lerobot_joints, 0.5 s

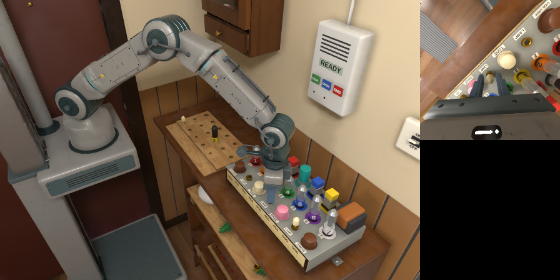R joints 43 52 -11 78 11 51 161, 454 -471 95, 0 0 -100, 62 78 0, 28. Torso joints 581. Base. Camera 39 -954 776, 34 72 -61, 88 -46 -5
{"j1.pos": 43.3, "j2.pos": 51.9, "j3.pos": -11.1, "j4.pos": 78.3, "j5.pos": 11.3, "j6.pos": 50.9, "j7.pos": 161.2, "grip.pos": 25, "t1.pos": 581.3, "forward.pos": 0.0, "left.pos": 0.0, "turn_left.pos": 0.0}

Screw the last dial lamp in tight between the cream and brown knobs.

{"j1.pos": 42.4, "j2.pos": 43.9, "j3.pos": -9.2, "j4.pos": 83.4, "j5.pos": 7.9, "j6.pos": 53.4, "j7.pos": 149.9, "grip.pos": 25, "t1.pos": 581.3, "forward.pos": 0.0, "left.pos": 0.0, "turn_left.pos": 0.0}
